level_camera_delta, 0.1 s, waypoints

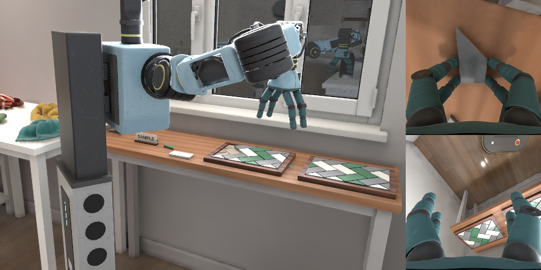R 219 231 970, 0 100 0, -53 0 85, 112, tips 19 -66 131, 19 66 131, -19 66 131, -19 -66 131. L -377 490 1727, 0 100 0, 26 0 97, 44, tips 19 30 131, 19 -30 131, -19 -30 131, -19 28 131. Base. Camera 506, 1 28 96, 100 -3 0

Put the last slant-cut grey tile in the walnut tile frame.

R500500499500500500500t500500500i500500500m500500500r500500500 L500500500499499499481t500490499i500515497m500515497r500486497 B500500500
